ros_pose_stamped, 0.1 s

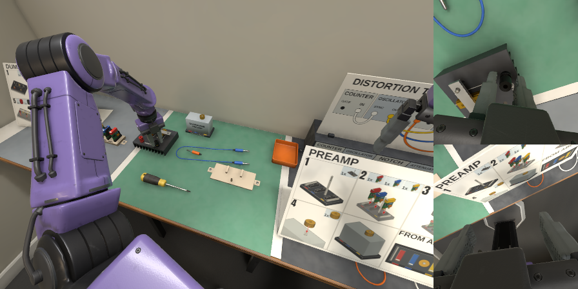R 477 -107 385, 0 0 -100, 0 -100 0, 94. L 420 588 64, 0 0 -100, -96 29 0, 27. Base. Head 36 46. Camera 116 47 623, 56 41 -72, 59 -81 0
right_pose: {position: {x: 0.4768, y: -0.1068, z: 0.3845}, orientation: {x: 1.000, y: -0.001, z: 0.000, w: 0.000}}
right_gripper: {position: 0.0940}
left_pose: {position: {x: 0.4203, y: 0.5883, z: 0.0643}, orientation: {x: 0.594, y: -0.804, z: 0.000, w: 0.000}}
left_gripper: {position: 0.0267}
base: {forward: 0.0000, left: 0.0000, turn_left: 0.000}
head: {pan: 0.627, tilt: 0.799}

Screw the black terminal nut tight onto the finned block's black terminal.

right_pose: {position: {x: 0.4766, y: -0.1068, z: 0.3846}, orientation: {x: 1.000, y: -0.001, z: 0.000, w: 0.000}}
left_pose: {position: {x: 0.4203, y: 0.5884, z: 0.0638}, orientation: {x: 0.801, y: -0.599, z: 0.000, w: 0.000}}
